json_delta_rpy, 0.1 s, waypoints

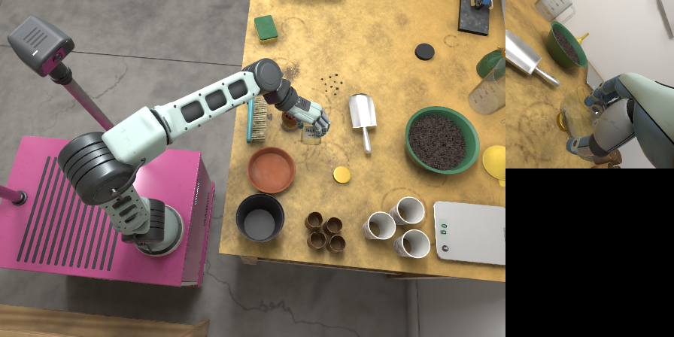R 749 203 158, 25 -23 -94, 96 -10 28, 48, tips 14 10 105, 18 70 105, 3 71 105, -11 69 102, -23 64 92. Camera 625 -220 1030, -3 31 -95, 100 10 0

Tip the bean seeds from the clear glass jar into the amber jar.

{"arm": {"position": {"x": 6.7, "y": -10.9, "z": -10.1}, "rotation": {"roll": 17.1, "pitch": -1.7, "yaw": -4.0}, "grip": 0.41, "thumb": {"thumb_x": 1.4, "thumb_y": 34.0, "thumb_z": -9.0}, "index": {"index_x": -0.7, "index_y": -18.7, "index_z": -3.0}, "middle": {"middle_x": 0.4, "middle_y": -11.7, "middle_z": -2.0}, "ring": {"ring_x": 0.5, "ring_y": -2.6, "ring_z": 0.0}, "little": {"little_x": 0.1, "little_y": -0.2, "little_z": 0.0}}}
